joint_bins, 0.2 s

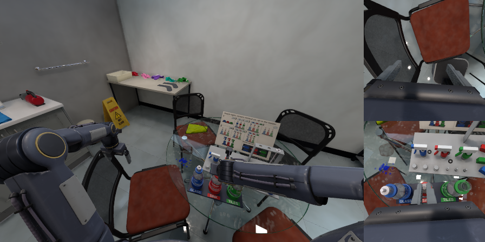R joints -13 18 11 127 -79 37 92, 444 -133 192, 55 -6 -83, -12 -99 0, 9. L joints 18 22 -6 90 -18 61 -16, 445 422 182, 0 0 -100, 0 -100 0, 110. Torso joints 478. Base. Camera 60 13 759, 81 11 -57, 13 -99 0

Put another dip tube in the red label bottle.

128 128 128 128 128 128 128 51 128 128 128 128 128 128 128 255 128 128 128 128
